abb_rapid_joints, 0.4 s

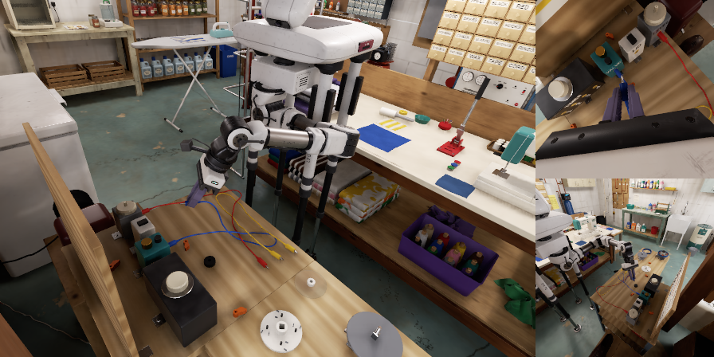R joints -81 96 75 109 75 72 8, 739 135 182, 40 -30 -86, -61 -79 0, 13. Torso joints 614. Base. Camera 1139 639 710, -68 -46 -58, -61 79 9
MoveAbsJ [-81.1,95.8,74.6,109.1,75.5,72.4,7.6], vmax, fine, tool0;
g_MoveTo 12.5;
Set_torso [614.3];
Set_base [0.0,0.0,0.0];

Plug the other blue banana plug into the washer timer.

MoveAbsJ [-86.7,95.3,78.9,104.9,82.1,68.9,-0.3], vmax, fine, tool0;
g_MoveTo 0.0;
